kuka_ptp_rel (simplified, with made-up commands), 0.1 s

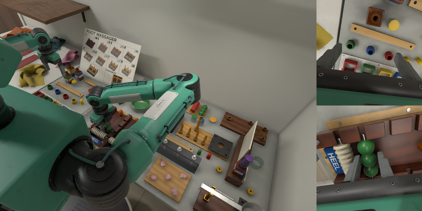R joints 90 14 -109 121 80 -74 26, 373 16 43, 0 -1 -100, 99 -14 0, 35. L joints 62 71 -60 104 82 -95 30, 534 457 127, 0 0 -100, 0 -100 0, 110. Torso joints 604. Base. Camera -32 -397 780, 65 23 -73, 39 -92 6

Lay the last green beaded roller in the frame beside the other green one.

R: PTP_REL {A1 1.28, A2 0.28, A3 1.53, A4 0.64, A5 1.93, A6 -0.98, A7 -0.12}
